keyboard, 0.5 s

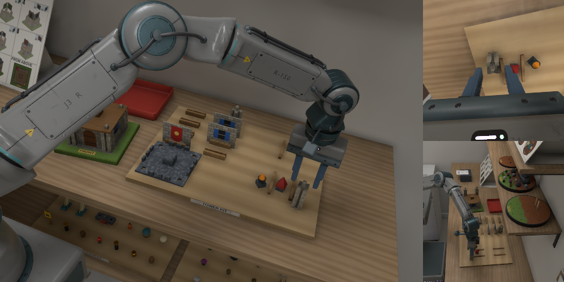R 266 582 613, 1 100 0, -91 0 41, 38. Camera 685, 6 63 78, 100 -9 0

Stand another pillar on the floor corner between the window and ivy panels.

> d1 f31
